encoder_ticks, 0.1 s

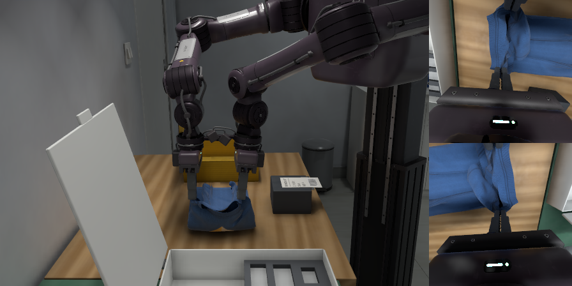R joints 77 39 -100 91 -68 -11 -1, 487 -174 127, 4 3 -100, 62 78 5, 2. L joints 83 -6 -113 86 -66 -13 146, 390 -96 127, 13 -3 -99, -58 -82 -5, 3. Torso joints 842. Base. Camera 993 646 554, -55 -78 -29, -81 59 -3
2925,2492,905,3081,1269,1923,2037,2,2994,1984,767,3024,1296,1902,3710,3,842,0,0,2048

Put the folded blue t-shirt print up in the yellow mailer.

2925,2494,905,3083,1270,1922,2037,4,2994,1982,767,3023,1295,1902,3711,0,842,-2,-2,2046
